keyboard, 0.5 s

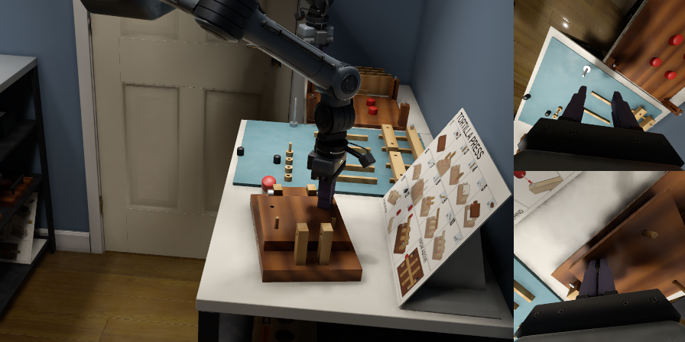R 191 689 1240, 1 100 0, -42 0 -91, 7. L 197 558 1838, 0 100 0, 94 0 34, 46. Base. Camera 759, 2 45 89, 100 -5 0

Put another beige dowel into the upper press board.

R> d2 r3 s2 j1 z17
